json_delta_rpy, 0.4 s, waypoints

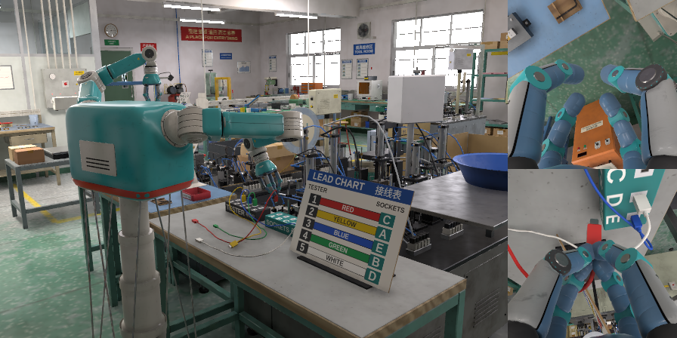R 419 -319 176, 0 -43 -90, 41 -82 39, 0, tips 0 -5 124, 7 0 125, 0 9 122, -8 0 122. L 426 356 511, 0 -1 -100, 1 -100 1, 24, tips 0 19 123, 19 0 123, 0 -19 123, -19 0 123. Base. Camera -964 -1273 628, 78 59 -21, 60 -80 -2

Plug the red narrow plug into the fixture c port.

{"right": {"position": {"x": 51.5, "y": -19.4, "z": -27.6}, "rotation": {"roll": -13.4, "pitch": 12.1, "yaw": 2.0}, "thumb": {"thumb_x": 0.0, "thumb_y": 8.7, "thumb_z": -5.1}, "index": {"index_x": -12.0, "index_y": 0.0, "index_z": -7.3}, "middle": {"middle_x": 0.0, "middle_y": -4.8, "middle_z": -2.7}, "ring": {"ring_x": 5.4, "ring_y": 0.0, "ring_z": -2.5}}, "left": {"position": {"x": -0.2, "y": 0.1, "z": 0.0}, "thumb": {"thumb_x": 0.0, "thumb_y": -0.3, "thumb_z": 0.3}, "index": {"index_x": 0.3, "index_y": 0.0, "index_z": 0.1}, "middle": {"middle_x": 0.0, "middle_y": -0.3, "middle_z": 0.1}, "ring": {"ring_x": -0.3, "ring_y": 0.0, "ring_z": 0.1}}, "base": {"forward": -0.4, "left": 0.0, "turn_left": 0.0}}
